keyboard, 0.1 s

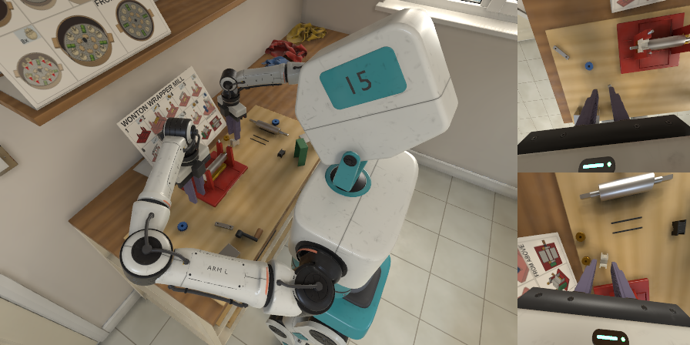R -103 837 912, 0 100 0, 64 0 -77, 34. L -188 724 516, 0 100 0, 52 0 86, 26. Base. Camera 1773, 0 77 64, 100 0 0

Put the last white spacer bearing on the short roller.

R> d1 f6
